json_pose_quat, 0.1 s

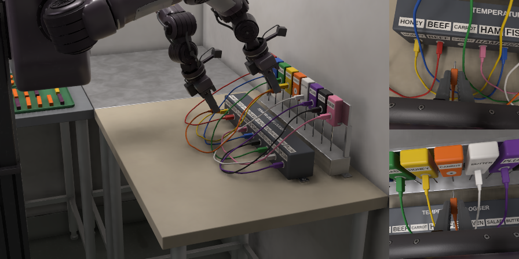R 676 2 174, 47 -1 -88, -2 -100 1, 11. L 535 118 87, 47 0 -88, -1 -100 0, 11. Base. Camera -131 -1575 812, 31 86 -40, 94 -34 0
{"right": {"position": [0.676, 0.002, 0.174], "rotation": [0.005, 0.970, -0.008, 0.243], "gripper": 0.011}, "left": {"position": [0.535, 0.118, 0.087], "rotation": [0.001, 0.970, -0.005, 0.242], "gripper": 0.011}, "base": [0.000, 0.000, 0.000]}

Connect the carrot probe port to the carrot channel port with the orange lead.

{"right": {"position": [0.688, 0.003, 0.169], "rotation": [0.005, 0.970, -0.007, 0.243], "gripper": 0.000}, "left": {"position": [0.550, 0.118, 0.058], "rotation": [0.002, 0.970, -0.005, 0.242], "gripper": 0.000}}
